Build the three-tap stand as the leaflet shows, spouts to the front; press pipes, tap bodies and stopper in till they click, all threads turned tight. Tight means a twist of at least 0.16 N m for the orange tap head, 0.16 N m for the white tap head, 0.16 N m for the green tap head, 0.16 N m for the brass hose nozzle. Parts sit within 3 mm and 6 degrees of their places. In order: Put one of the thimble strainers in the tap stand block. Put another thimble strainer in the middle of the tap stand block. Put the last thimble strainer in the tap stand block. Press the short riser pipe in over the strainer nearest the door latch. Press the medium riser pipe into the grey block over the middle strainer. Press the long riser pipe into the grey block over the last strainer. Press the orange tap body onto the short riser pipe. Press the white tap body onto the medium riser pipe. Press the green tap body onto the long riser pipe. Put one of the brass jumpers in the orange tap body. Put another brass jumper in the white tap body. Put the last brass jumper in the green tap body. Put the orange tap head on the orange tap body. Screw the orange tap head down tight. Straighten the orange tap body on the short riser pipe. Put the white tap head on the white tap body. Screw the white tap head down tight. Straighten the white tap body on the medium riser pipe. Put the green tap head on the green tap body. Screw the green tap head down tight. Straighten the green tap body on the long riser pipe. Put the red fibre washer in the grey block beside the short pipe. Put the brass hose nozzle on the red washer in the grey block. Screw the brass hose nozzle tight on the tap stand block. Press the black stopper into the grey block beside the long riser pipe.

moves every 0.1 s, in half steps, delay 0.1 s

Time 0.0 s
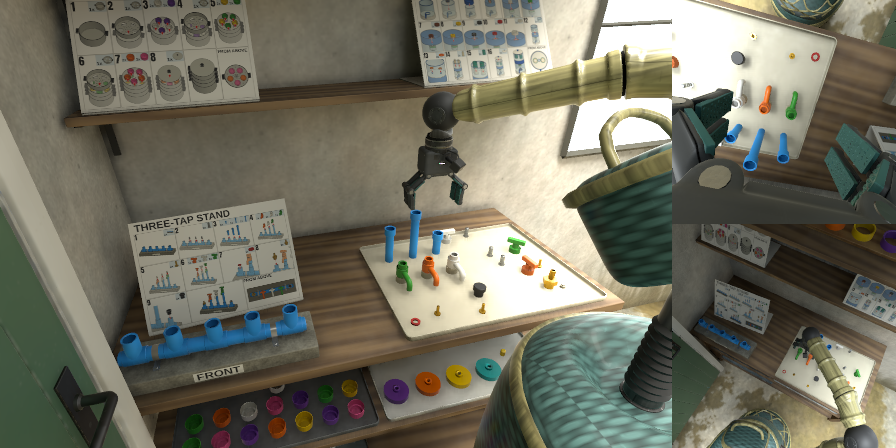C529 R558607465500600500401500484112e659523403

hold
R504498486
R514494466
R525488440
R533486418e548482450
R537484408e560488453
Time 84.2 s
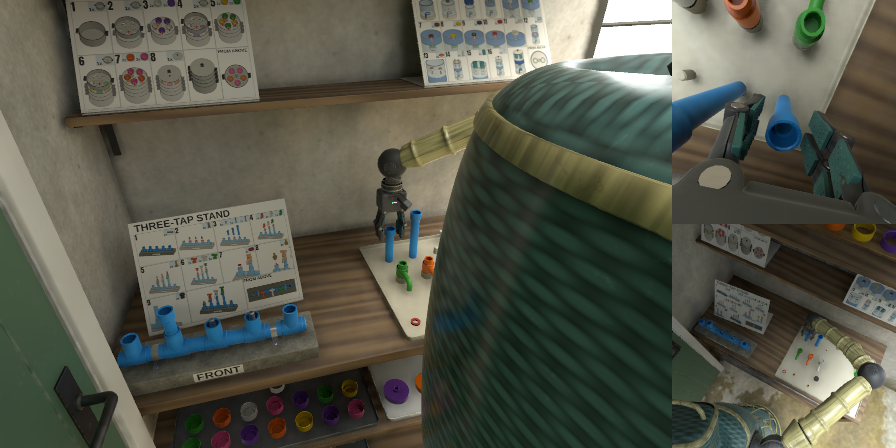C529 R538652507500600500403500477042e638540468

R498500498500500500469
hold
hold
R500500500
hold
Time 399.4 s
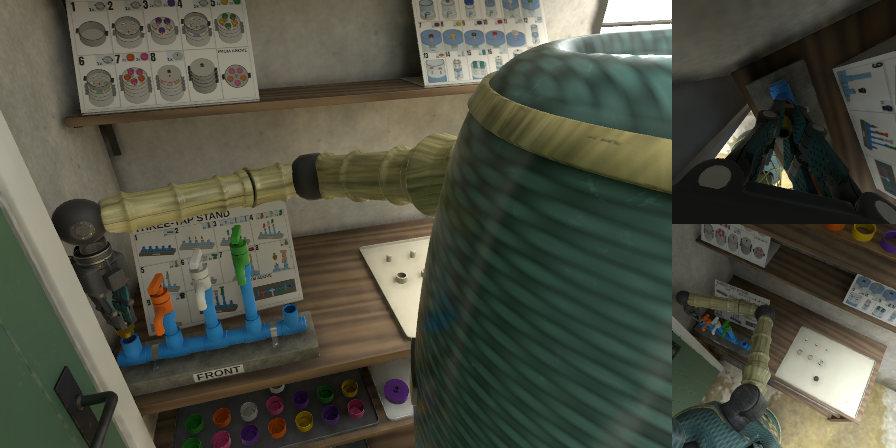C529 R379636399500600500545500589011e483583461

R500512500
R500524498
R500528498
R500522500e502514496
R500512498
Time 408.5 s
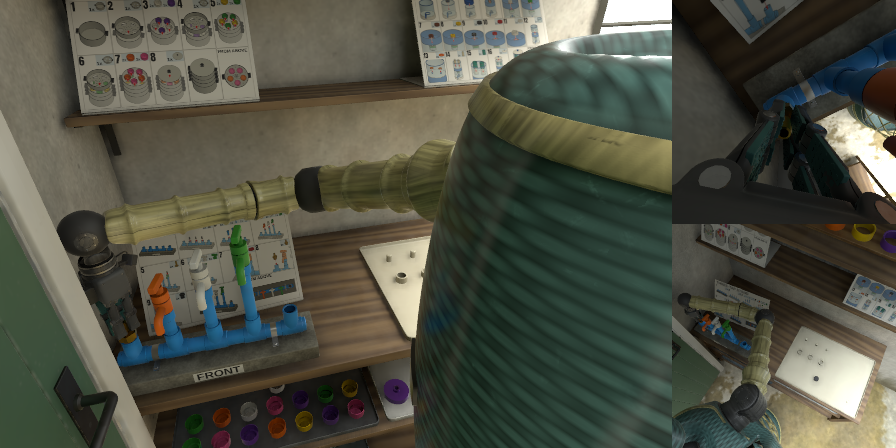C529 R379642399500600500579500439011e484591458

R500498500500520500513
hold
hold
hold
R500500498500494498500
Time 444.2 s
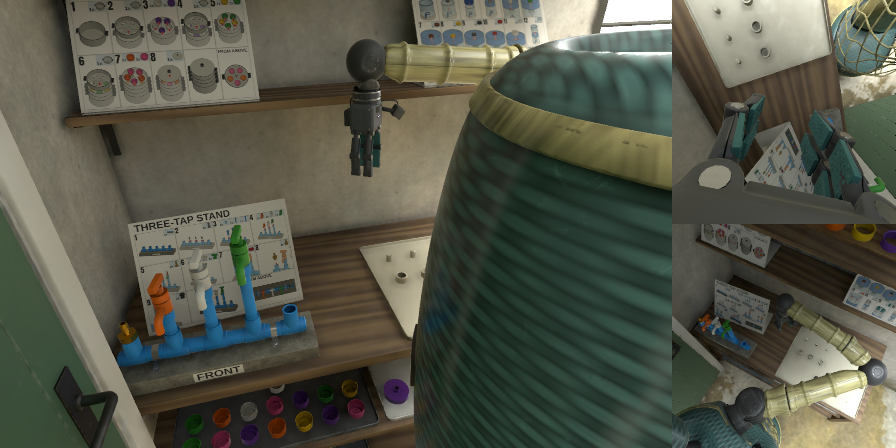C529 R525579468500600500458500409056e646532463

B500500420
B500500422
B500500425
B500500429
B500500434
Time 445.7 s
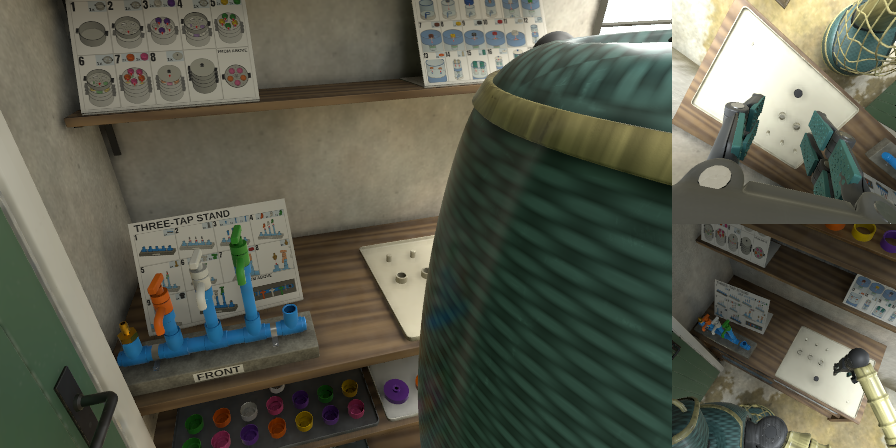C529 R614579465500600500418500443056e716532401

hold
hold
R494518498500502500500
R486540496500504500500
R480564494500508500500
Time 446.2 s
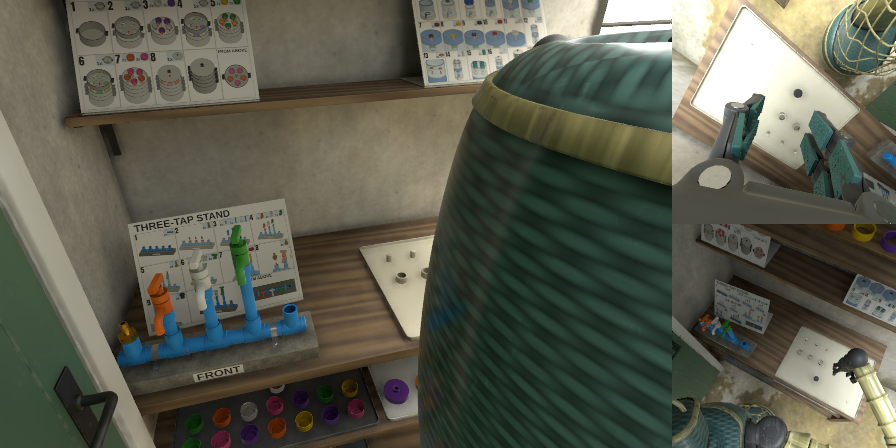C529 R613581465500600500417500444056e715532402

R478584492500508500500
R480596492500508500500
R480600494500508500500
R478600494502508500500e490498526
R478600492502510500500e488498530
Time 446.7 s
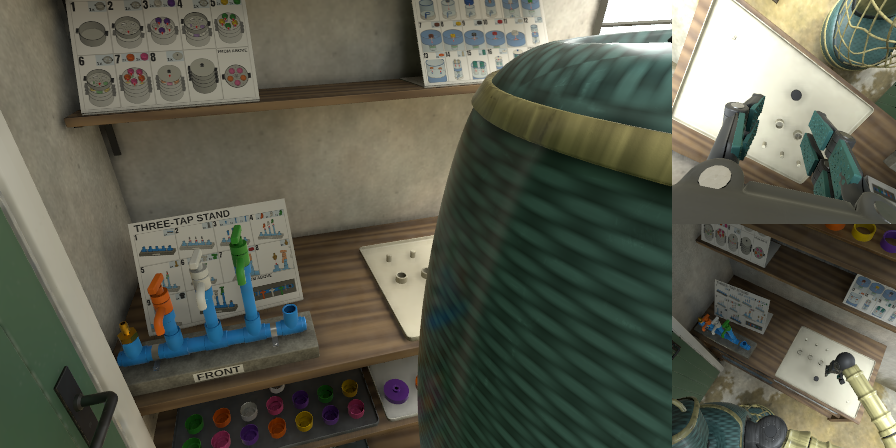C529 R607606463500600499413500450056e713533407

R480600492500510500500e484504536
R478600492500508502500
R478600494502508502500
R478598494502508500500
R478598494502508500500
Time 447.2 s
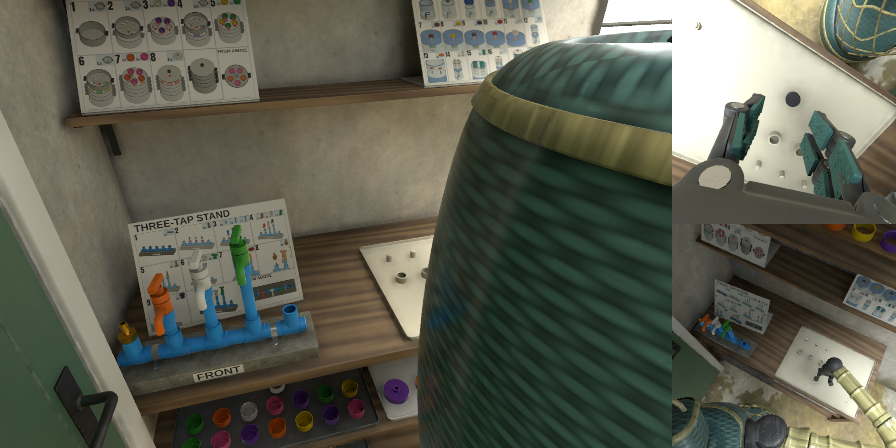C529 R601637461500600500409500458056e706537421

R478598494500510500500
R482592494500508500500
R484582494502506500500
R488562496
R492542496500502502500
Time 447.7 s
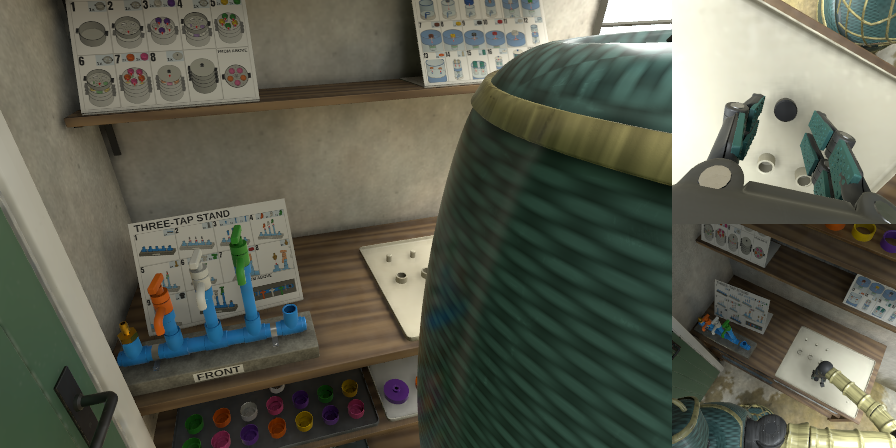C529 R597660460501600500407500464056e698544433

R496520498
hold
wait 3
R500500500
R502500500
hold
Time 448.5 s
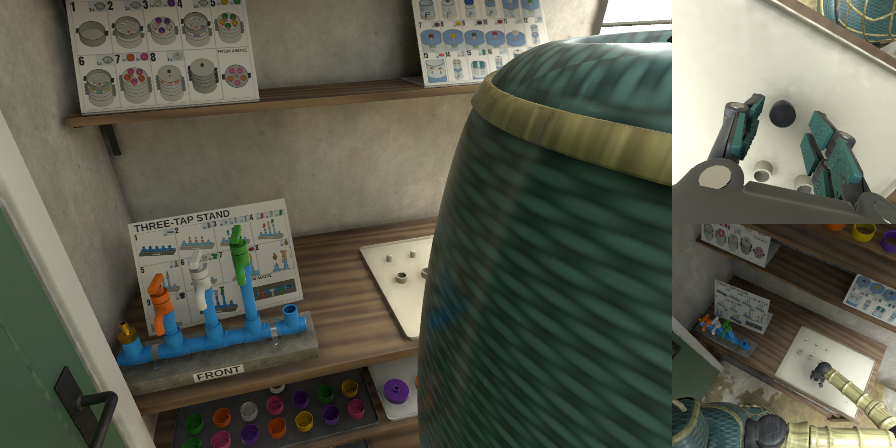C529 R596663460500600500407499464056e697545434

hold
hold
R500514500502502498500
R500528500
R500530500500500500500
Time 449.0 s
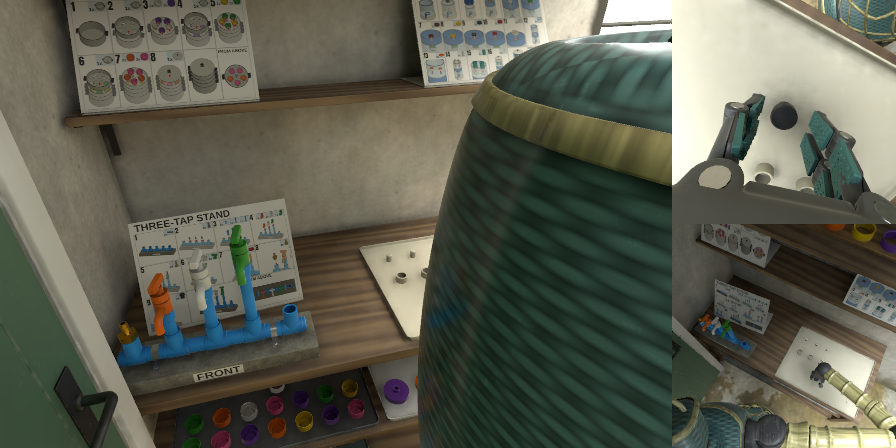C529 R596665460500600500406500465056e697545434

R500524498
R500512498
hold
hold
R498500500500500500460
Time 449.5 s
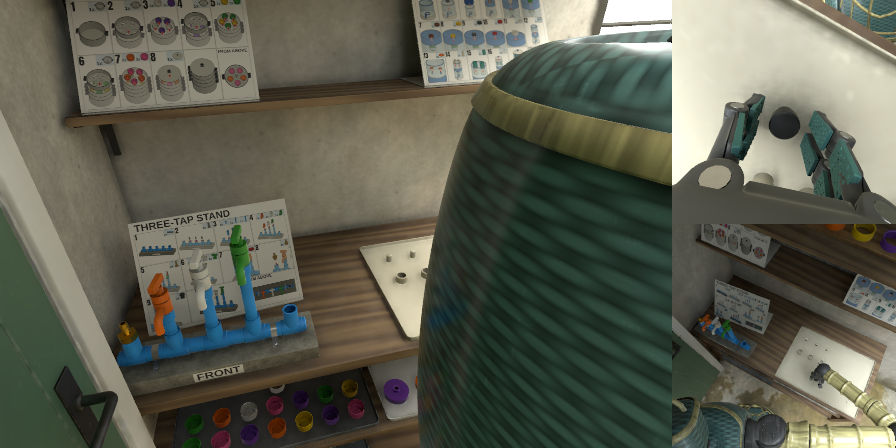C529 R597669460500600500406500465056e695547436

R498500500500500500460
R498500500500500500460
R498498500500500500460
R500498498500500500490
R500498498500500500490
R500500498500500500490
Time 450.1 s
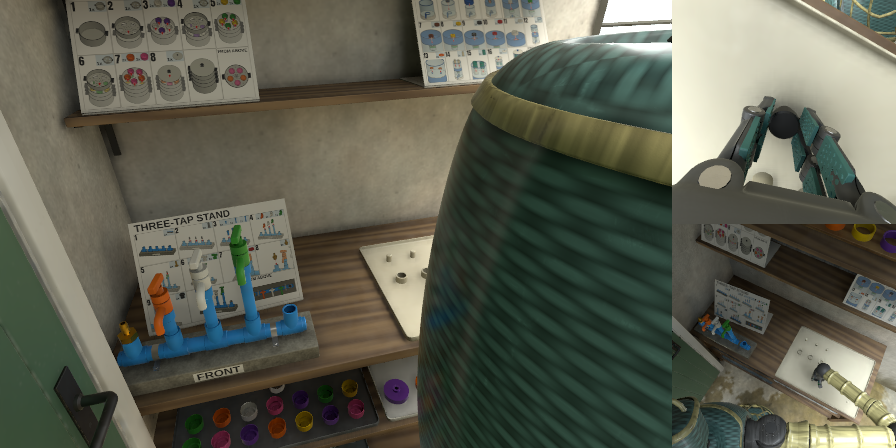C529 R597669460500600500406500465032e695547436

hold
hold
R500498500
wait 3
R492478496
R480458494
R452450486
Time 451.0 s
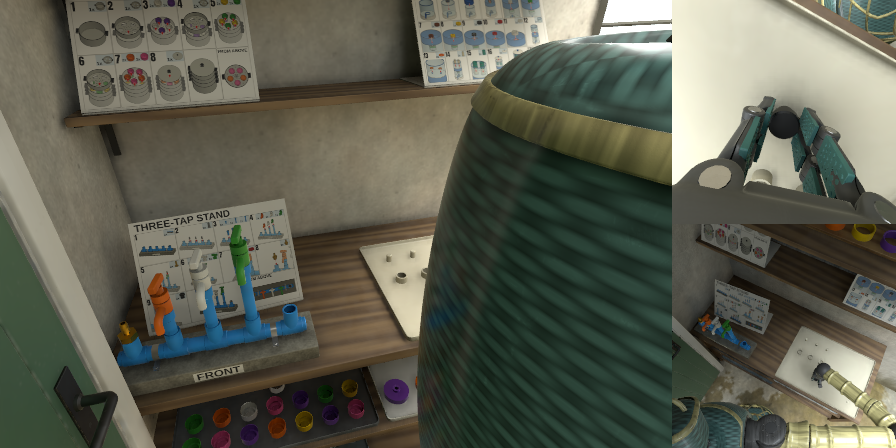C529 R595665460500600500406500465032e696546435

R426456475500502500500
R408466473500504498500
R402474471
R400478471500502500500
R400478469e431540559
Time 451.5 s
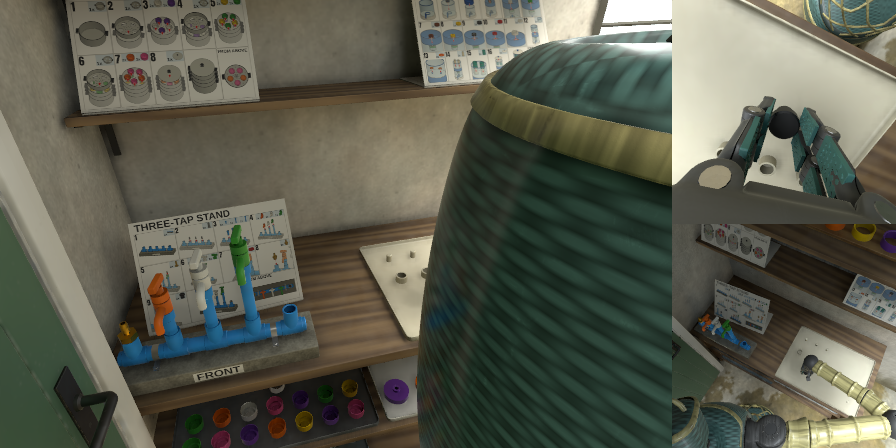C529 R571656452501600500406501467032e683553449

R400478469500504500500e423544559
R402480469e419544557
R400478471500502502500
R400478469500502502500
R400478469500502500500
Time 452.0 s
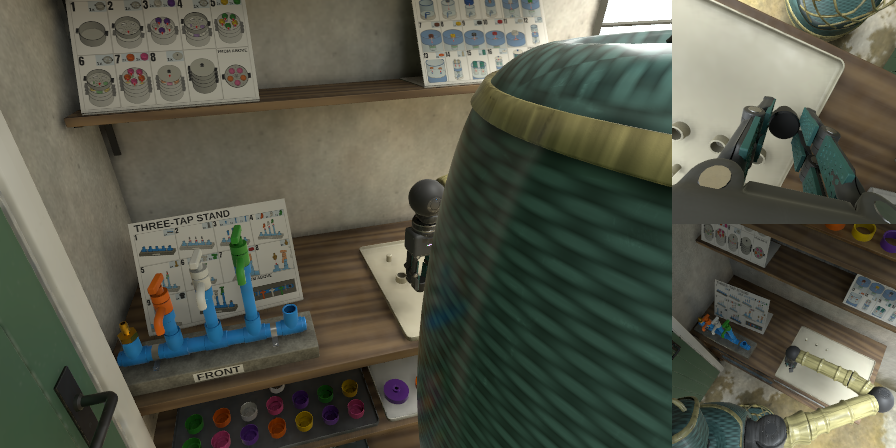C529 R547651445500600500405500469032e665563461

R400478469500504500500
R400478469e394530541
R400478469e394532535
R402478469500502500500e390526531
R402478469500504500500e388520527
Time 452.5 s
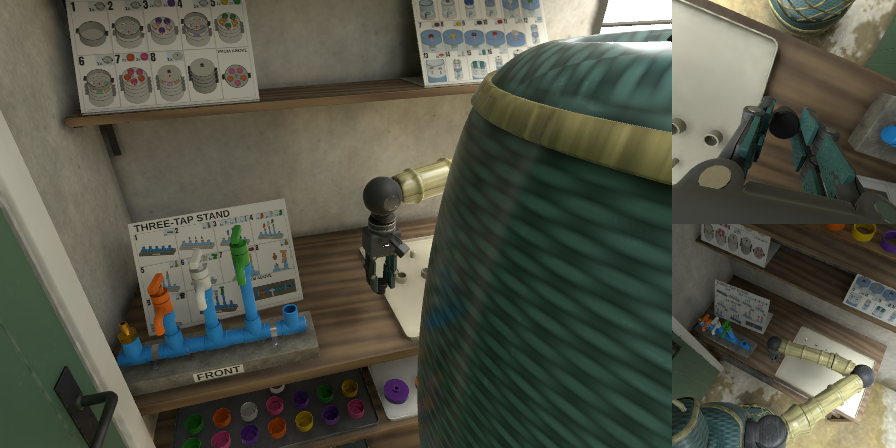C529 R517644436501600500404501472032e630572475

R400478469500504502500e388516521
R400476469e386514515
R402476469500502502500e390510511
R402478471500504500500e390508507
R402478471e390508501
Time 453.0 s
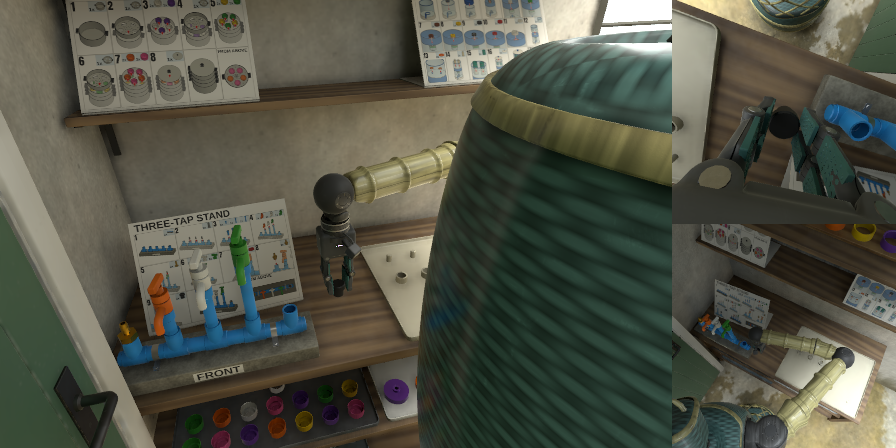C529 R493639428500600500403500474032e605575479

R402480469500502502500e392506495
R408486471500504502500e404504493
R418496473e414508489
R444512481e442512489
R470524490e470514492
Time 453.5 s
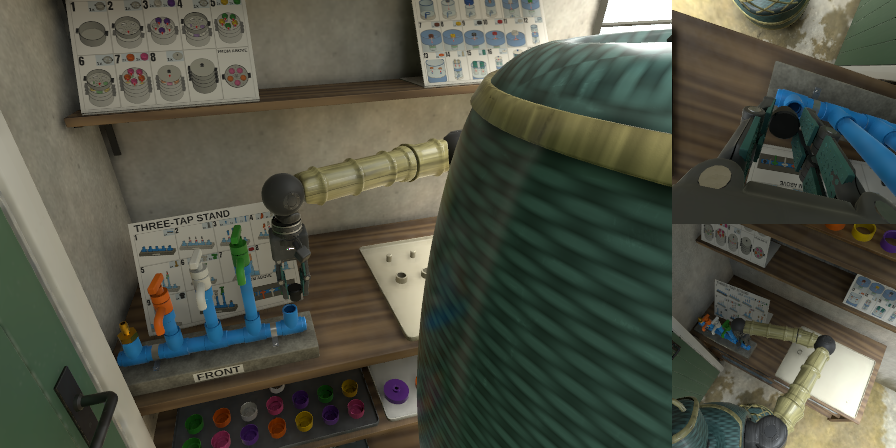C529 R469636421501600500403501477032e577577478

R490518498e492510496
hold
R500500500
hold
hold
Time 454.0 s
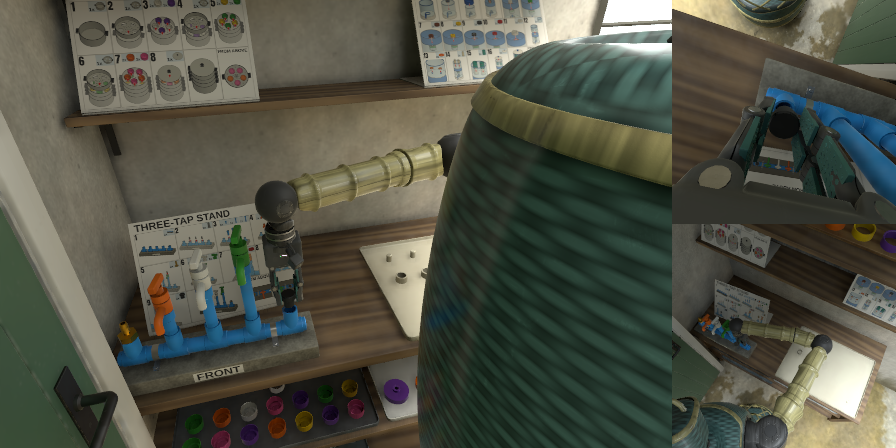C529 R467639420500600500403500477032e573579477

R502500500
hold
R502500500
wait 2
R500500500
hold
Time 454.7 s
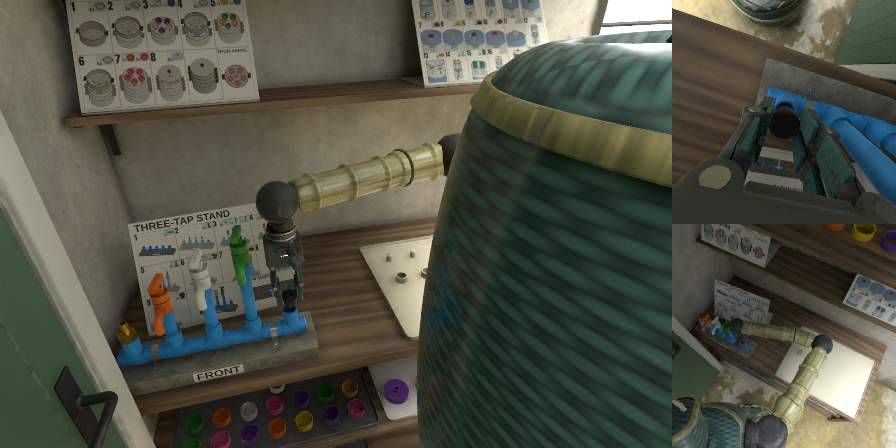C529 R467639420500600500403500477032e574579477

R500506500502500500500
R498518498504500500500
R498526498504500500500
R498528498e500516496
R500526500e504518496
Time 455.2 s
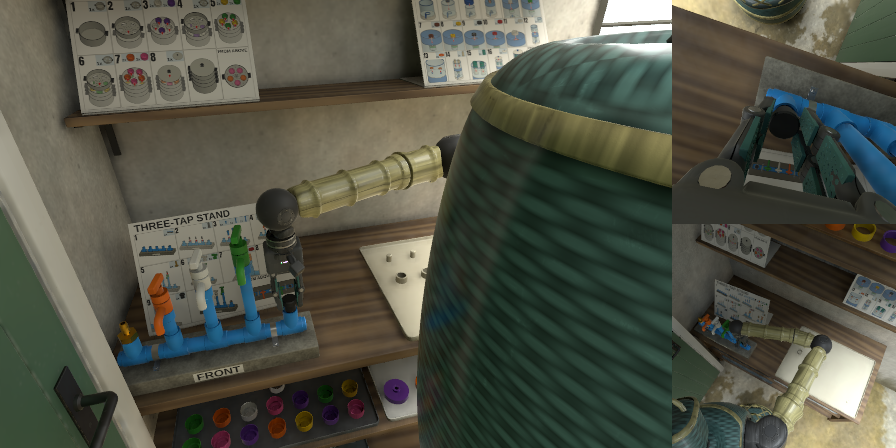C529 R467644420500600502403500477032e573580476

R502526500e502516496
R500518500
hold
hold
R502512500
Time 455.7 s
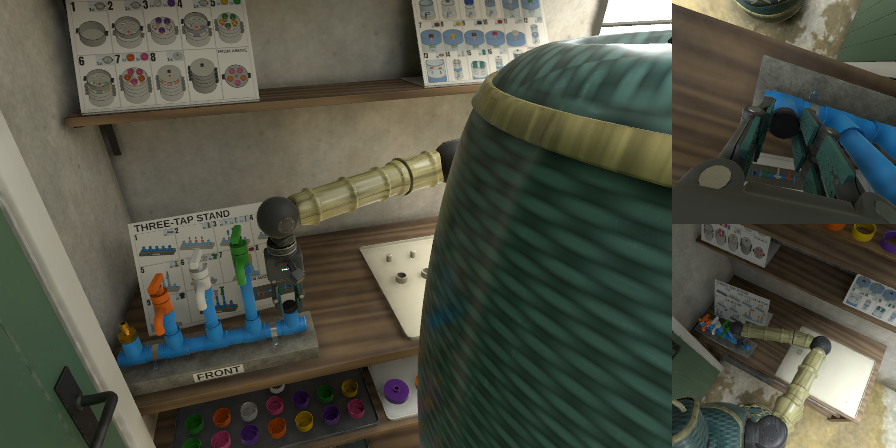C529 R467647420500600502403500477032e573582475

R500518500
R500522500
R500524500
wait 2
R502518500
R502512500
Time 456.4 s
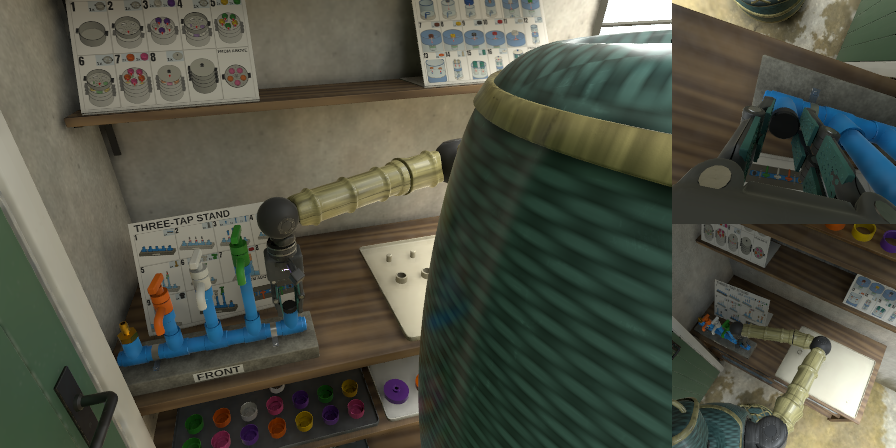C529 R466647420500600502403500477032e573582475

R502510500
hold
hold
R502510500500500500519
hold
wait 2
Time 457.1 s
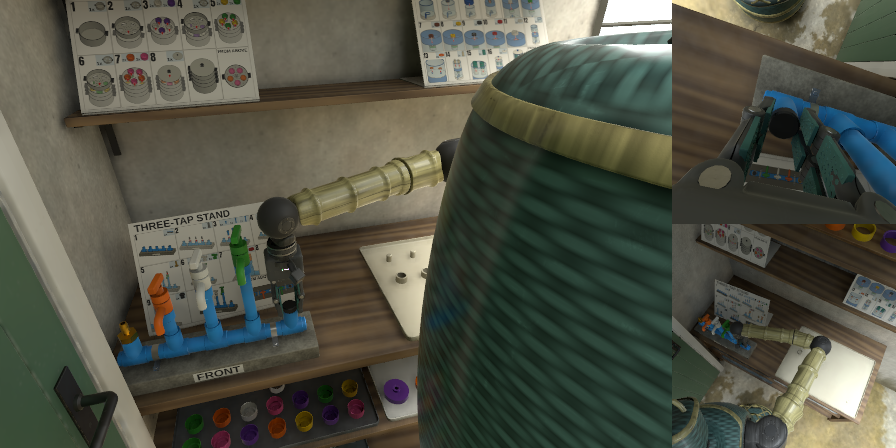C529 R466647420500600502403500477032e573582476

hold
hold
hold
hold
hold
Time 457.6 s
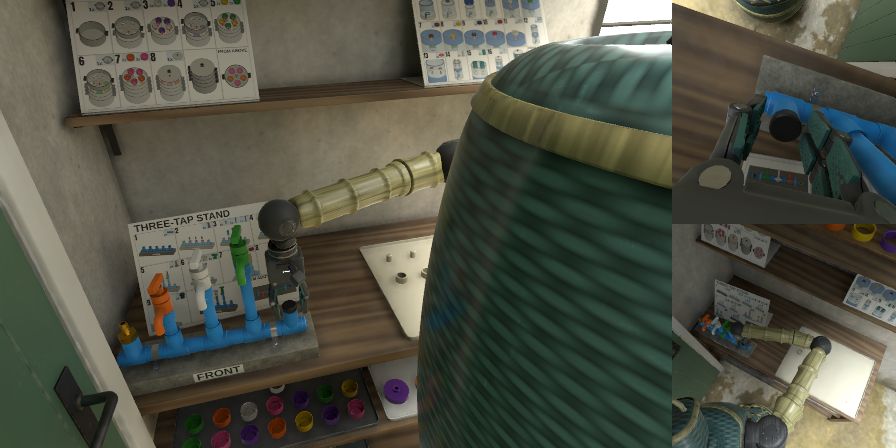C529 R467649420500600502403500477052e573582476

R498500500
hold
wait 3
R500482498e500498500
R500464498e502488504
R500448500e498478506
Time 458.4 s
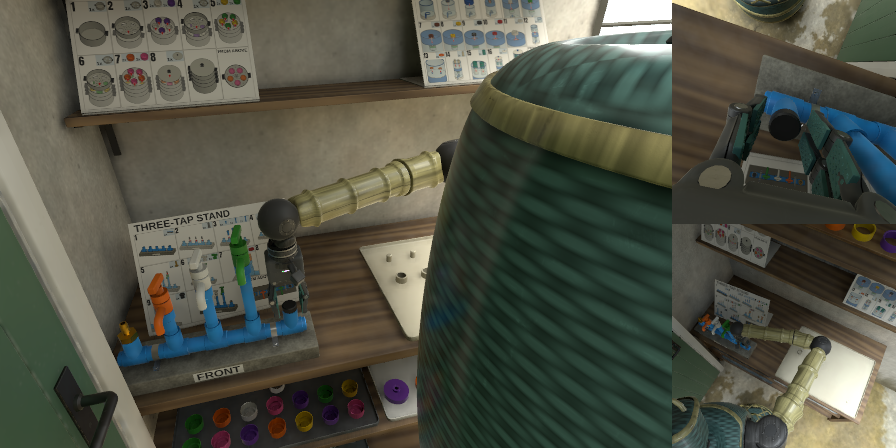C529 R467646420499600502403500477052e573581476

R502438500e494470506
R500420500e494462508
R500404500e492456508
R500398498e494450510
R500396498e490446508
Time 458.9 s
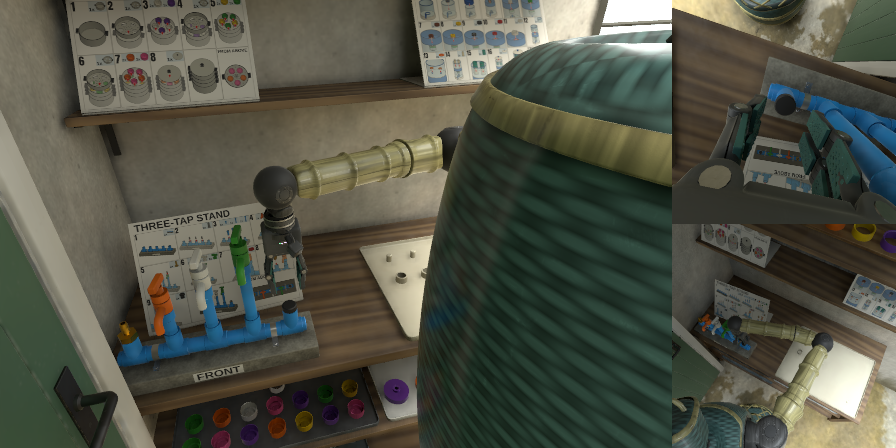C529 R467628420499600502403500477052e573573478

R498396498e486446506
R500398498e490450506
R504398496e490450504
R508408488
R520466470e502448504
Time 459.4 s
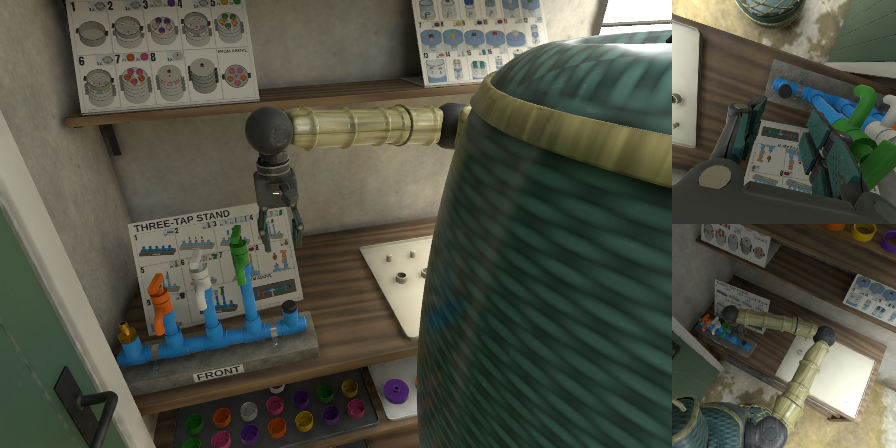C529 R468597420499600502403500477052e570556480

R534530456498500498540e510478502
R536572456498500498540e514518502
R532590462498500500540e512548498
R528594464498500500540e510554496
R526592464e510550496
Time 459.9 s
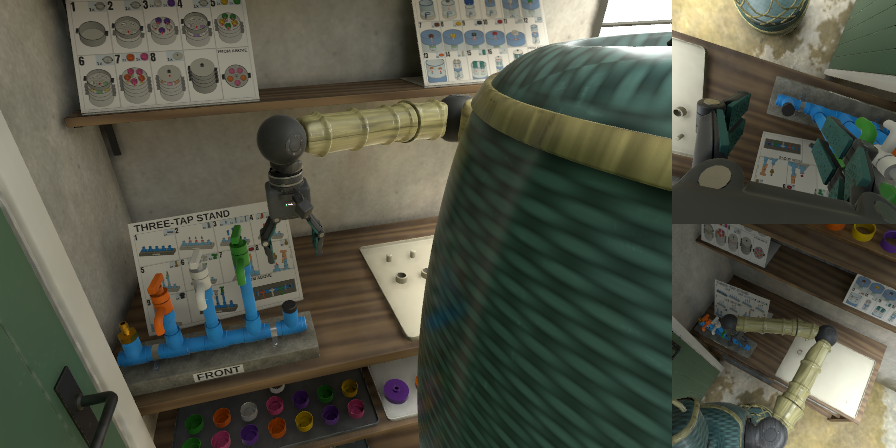C529 R475607410500600501403500477094e573558480

R528588466e510552494
R526580470e512550494
R520562478e508538494
R514542484
R506520490
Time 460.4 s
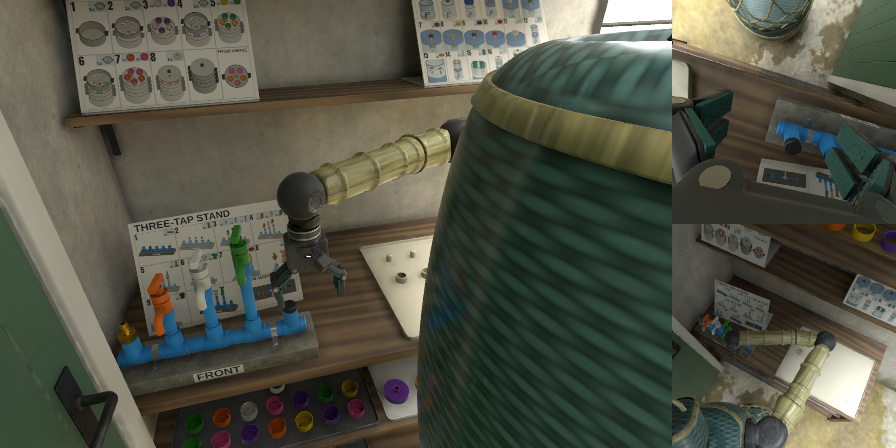C529 R482630402500600501403500477112e575572478

hold
hold
R500500500
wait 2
R498500498
hold
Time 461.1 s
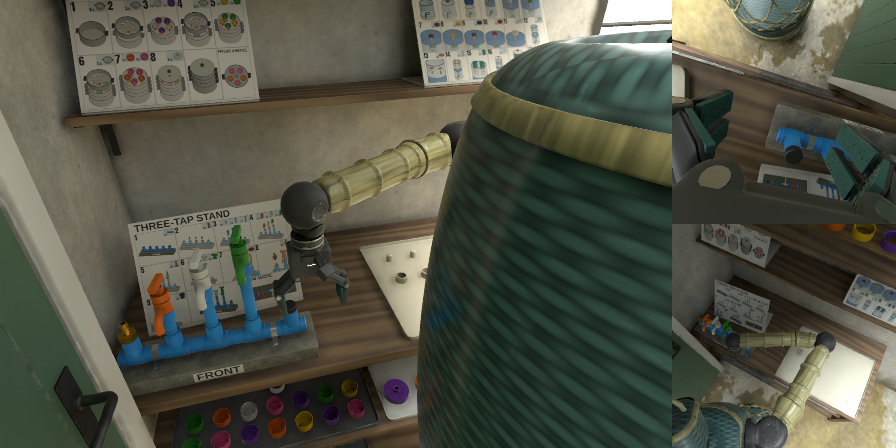C529 R483632401500600501403500477112e575572478

hold
hold
hold
hold
hold
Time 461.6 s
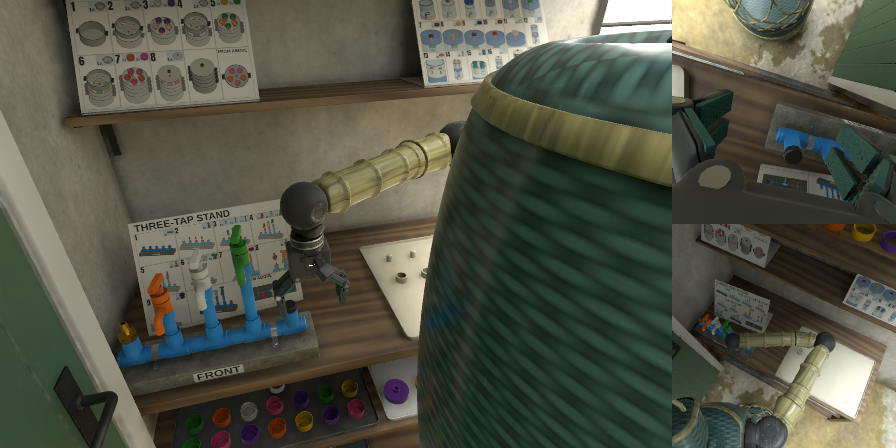C529 R483632401500600501403500477112e575572478

hold
hold
hold
hold
hold
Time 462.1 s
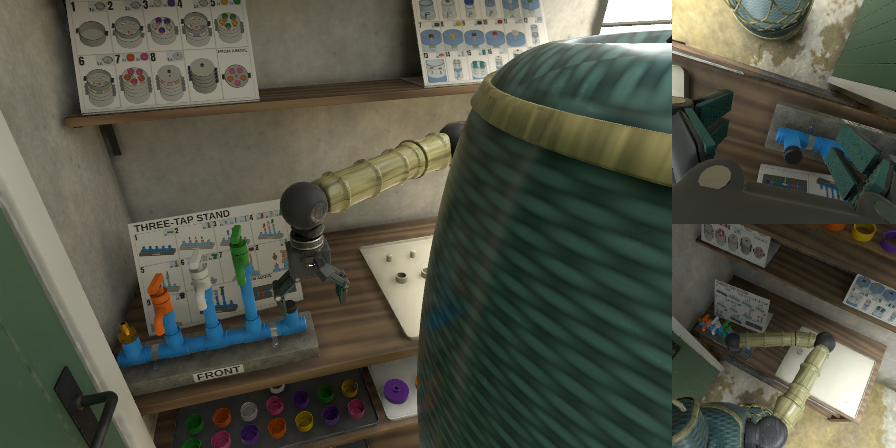C529 R483632401500600501403500477112e575572478

done
